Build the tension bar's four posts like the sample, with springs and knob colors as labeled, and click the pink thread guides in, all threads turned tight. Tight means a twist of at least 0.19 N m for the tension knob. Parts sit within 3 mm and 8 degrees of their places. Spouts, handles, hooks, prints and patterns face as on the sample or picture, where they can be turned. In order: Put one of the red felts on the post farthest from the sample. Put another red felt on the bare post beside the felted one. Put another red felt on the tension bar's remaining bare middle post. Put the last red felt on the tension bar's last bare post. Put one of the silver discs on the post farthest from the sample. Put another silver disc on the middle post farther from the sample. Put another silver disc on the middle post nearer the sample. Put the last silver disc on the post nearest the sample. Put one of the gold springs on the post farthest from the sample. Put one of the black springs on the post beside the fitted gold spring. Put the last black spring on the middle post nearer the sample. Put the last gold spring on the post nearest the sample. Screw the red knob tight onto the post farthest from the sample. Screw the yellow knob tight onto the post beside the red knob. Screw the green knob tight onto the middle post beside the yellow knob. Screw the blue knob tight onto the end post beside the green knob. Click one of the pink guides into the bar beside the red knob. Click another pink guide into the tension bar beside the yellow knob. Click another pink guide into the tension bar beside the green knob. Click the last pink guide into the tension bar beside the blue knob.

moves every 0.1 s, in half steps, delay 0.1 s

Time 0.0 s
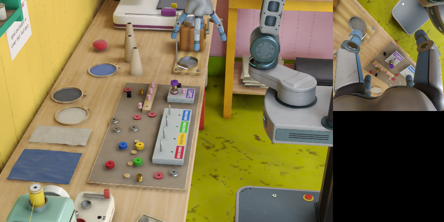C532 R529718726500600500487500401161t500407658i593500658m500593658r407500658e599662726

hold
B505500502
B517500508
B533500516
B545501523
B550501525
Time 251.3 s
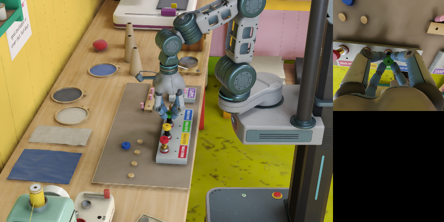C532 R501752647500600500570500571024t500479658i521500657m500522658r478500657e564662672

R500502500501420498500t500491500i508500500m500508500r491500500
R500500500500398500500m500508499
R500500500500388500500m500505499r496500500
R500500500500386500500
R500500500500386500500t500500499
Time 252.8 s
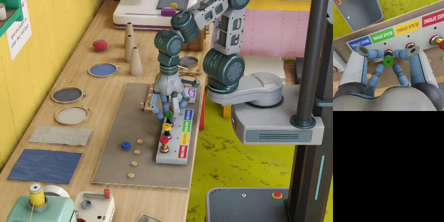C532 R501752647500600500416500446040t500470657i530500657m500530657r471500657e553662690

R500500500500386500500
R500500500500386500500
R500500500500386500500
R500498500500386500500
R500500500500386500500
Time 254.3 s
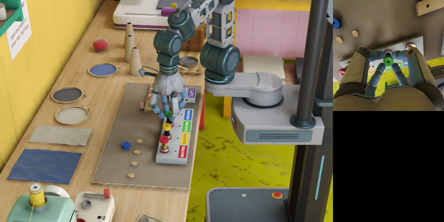C532 R501752647500600500587500549028t500477657i523500657m500524657r477500657e544662698

R500500500500520500500t500504500i495500500m500496500r504500500
R500500500500550500500t500499500i501500500m500499500r499500500
R500500500500580500500t500502499i494500497m500495498r505500498
R500500500500602500500t500506497i488500494m500490495r511500495
R501500498500612500500t500510495i484500492m500486492r516500492
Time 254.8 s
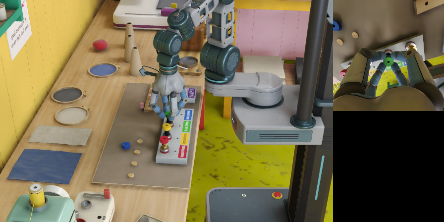C532 R501752647500600500599500512024t500479657i521500657m500521657r478500657e545662697

R500500500500614500500m500486493r514500493
R500498500500614500500t500508496m500487494
R500498500502614501500
R500498500502614501500
R500498500500614500500i486500493
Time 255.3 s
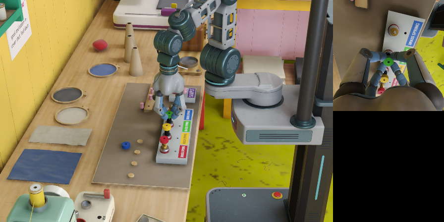C532 R501753647500600500561500421022t500480656i520500657m500521656r480500657e548662695

R500498500500614500500
R500498500500614500500
R498500499500614500500
R498500499500614500500
R500498500500616500500
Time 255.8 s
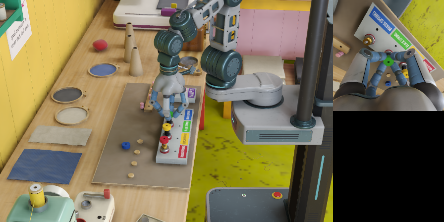C532 R501753647500600500462500407021t500480656i520500657m500520656r480500657e551662692

R500498500500616500500
R500500500500614500500
R500500500500614500500
R500498500500614500500
R500498500500614500500
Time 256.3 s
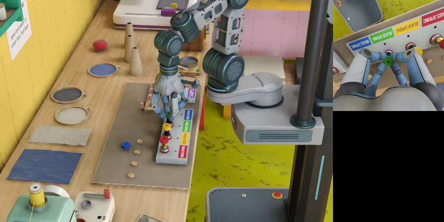C532 R501753647500600500401500487021t500480656i520500657m500520656r480500657e555662687

R500500500500614500500
R500500500500614500500
R500498500500614500500
R500498500500614500500
R500500500500614500500
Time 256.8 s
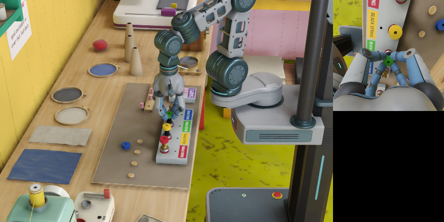C532 R501753647500600500439500579022t500480656i520500657m500520656r480500657e559662681

R500500500500614500500
R500500500500614500500
R500500500502614501500
R500498500502614501500
R500500500500606500500
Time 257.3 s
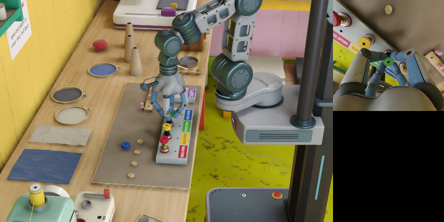C532 R501753647500600500538500593021t500480656i520500657m500520656r480500657e562662674

R500500500500568500500
hold
R500498500500504500500
Rt500504499i491500496m500492497r509500496
hold
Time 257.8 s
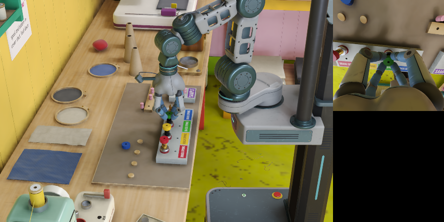C532 R501753647500600500572500570022t500480657i520500657m500521657r479500657e563662672

Rt500502499i495500498m500496498r505500498
R500500500500502500500t500500499i499500500m500500499r501500500
R500500500500488500500t500498500i502500500m500502500r498500500
R500500500500464500500t500496500i504500500m500504500r496500500
R500500500500434500500t500493500i508500499m500506500r493500499
R500500500500408500500i508500499m500506500r494500500
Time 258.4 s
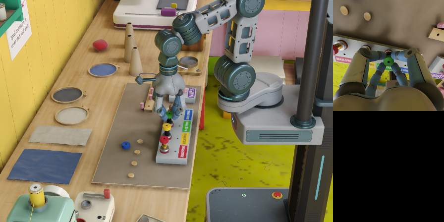C532 R501753647500600500552500585031t500475657i524500657m500525657r475500657e563662673

R500500500500392500500t500496500i505500500
R499500502500388500500t500498501
R499500502500386500500e486500533
R502500501498386499500
R500500500498386499500r499500500
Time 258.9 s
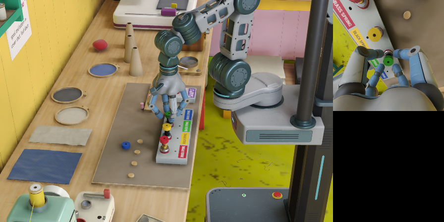C532 R501753647500600500455500589039t500471657i529500657m500529657r472500657e559662680

R500500500500386500500
R500500500500386500500
R499500502500386500500
R499500502500386500500
R500500500500386500500
